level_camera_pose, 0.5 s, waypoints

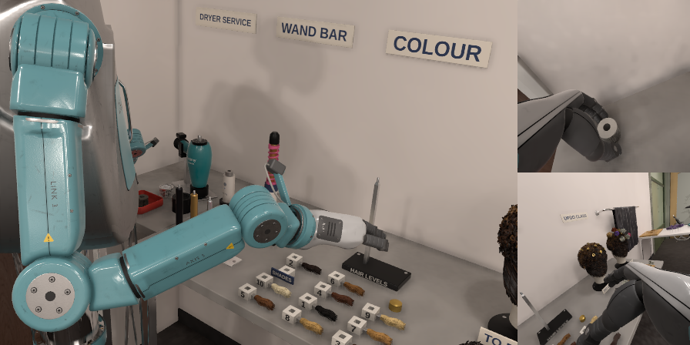R 170 410 782, 27 55 79, 95 -4 -30, 96, tips 15 -12 123, 21 106 124, 4 106 125. L -391 665 1541, 17 94 29, 87 0 -49, 51, tips 15 -14 124, 21 -80 126, 4 -79 126. Base. Camera 1447, 2 36 93, 100 -5 0
R543603445527555579595496470096t500500500i500500500m500500500 L402666635517594529587500451051t500500500i500500500m500500500 B500500500

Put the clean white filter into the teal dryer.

L402667635517594529587500451026t500486500i500513500m500513500
